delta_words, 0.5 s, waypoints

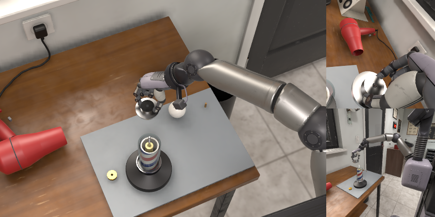R -3 1119 632, -12 97 -23, -90 -1 44, 17, tips 13 18 104, 12 59 105, 6 37 53, -8 35 48. Base. Camera 1367, 3 87 49, 100 -3 0

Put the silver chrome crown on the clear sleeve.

R right 7 up 12 near 71 ccw 1 close 15t501511497i502489497m500501499r500501499
